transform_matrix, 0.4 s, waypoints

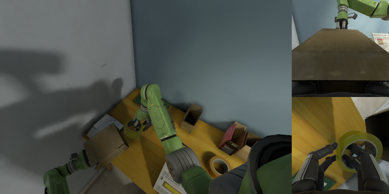R 497 -91 179, -8 22 -97, 1 97 22, 10, tips 19 -13 146, 18 14 146, -18 13 146, -18 -13 146. L 442 120 153, 30 -95 9, -95 -30 1, 107, tips 18 61 149, 18 -62 151, -18 -62 151, -18 61 151. Base. Camera 111 -20 846, 66 -17 -73, -25 -97 0
right matrix: -0.997 0.008 -0.076 0.497 -0.009 0.975 0.224 -0.091 0.076 0.224 -0.972 0.179; gripper: 0.010; thumb: 0.019 -0.013 0.146; index: 0.018 0.014 0.146; middle: -0.018 0.013 0.146; ring: -0.018 -0.013 0.146
left matrix: -0.021 -0.954 0.300 0.442 0.092 -0.300 -0.949 0.120 0.996 0.008 0.094 0.153; gripper: 0.107; thumb: 0.018 0.061 0.149; index: 0.018 -0.062 0.151; middle: -0.018 -0.062 0.151; ring: -0.018 0.061 0.151
base: 0.000 0.000 0.000

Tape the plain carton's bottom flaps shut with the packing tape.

right matrix: -0.997 0.008 -0.077 0.497 -0.010 0.974 0.226 -0.091 0.076 0.226 -0.971 0.179; gripper: 0.000; thumb: 0.018 0.018 0.127; index: 0.018 -0.031 0.115; middle: -0.018 -0.028 0.117; ring: -0.018 0.028 0.117
left matrix: -0.019 -0.954 0.300 0.440 0.085 -0.300 -0.950 0.118 0.996 0.008 0.087 0.155; gripper: 0.126; thumb: 0.019 0.092 0.136; index: 0.018 -0.110 0.121; middle: -0.018 -0.110 0.121; ring: -0.018 0.111 0.120
base: 0.000 0.000 0.001
